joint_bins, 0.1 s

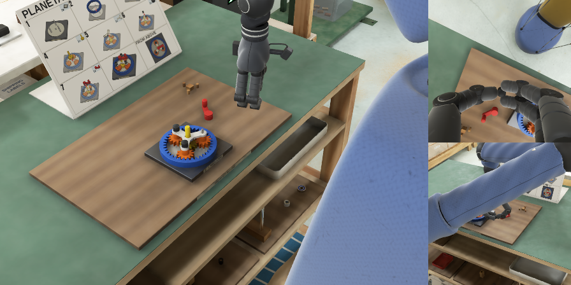R joints 123 43 -117 133 -72 14 57, 568 -206 100, 0 0 -100, -48 88 0, 3, tips 0 -15 158, 15 11 160, -15 12 160. Torso joints 616. Camera -186 630 927, 55 -52 -65, -69 -72 -2

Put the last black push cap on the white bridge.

126 119 130 124 130 128 121 1 128 128 128 128 128 128 128 128 128 129
